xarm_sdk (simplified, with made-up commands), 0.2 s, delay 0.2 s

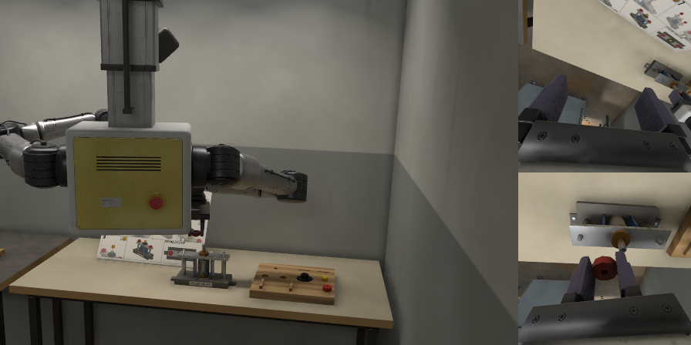R 361 -166 187, 0 0 -100, -2 -100 0, 31. L 489 149 384, 0 0 -100, 0 -100 0, 94. Base. Camera -1367 -161 760, 97 -12 -20, -12 -99 3
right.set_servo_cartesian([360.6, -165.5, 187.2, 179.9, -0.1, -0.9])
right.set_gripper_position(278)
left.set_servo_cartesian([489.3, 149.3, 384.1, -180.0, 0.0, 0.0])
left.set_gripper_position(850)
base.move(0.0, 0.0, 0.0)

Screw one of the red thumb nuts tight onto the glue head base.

right.set_servo_cartesian([374.8, -124.6, 151.4, 179.8, -0.1, 8.1])
right.set_gripper_position(3)
left.set_servo_cartesian([489.2, 149.6, 383.9, -180.0, 0.0, 0.0])
base.move(0.1, 0.2, 0.0)
